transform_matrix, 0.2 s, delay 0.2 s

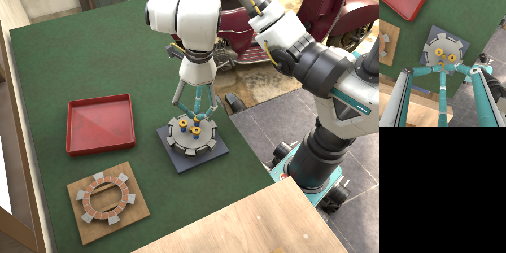R 454 -261 159, 0 0 -100, -92 38 0, 7, tips 0 -10 200, 9 5 200, -8 5 200. Camera 814 87 787, -41 -42 -81, -73 68 2
matrix: -0.384 -0.923 -0.004 0.454 -0.923 0.384 0.000 -0.261 0.002 0.004 -1.000 0.159; gripper: 0.007; thumb: 0.000 -0.010 0.200; index: 0.009 0.005 0.200; middle: -0.008 0.005 0.200

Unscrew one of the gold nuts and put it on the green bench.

matrix: 0.093 -0.996 -0.004 0.462 -0.996 -0.093 0.002 -0.252 -0.002 0.004 -1.000 0.138; gripper: 0.006; index: 0.008 0.005 0.199; middle: -0.008 0.005 0.199
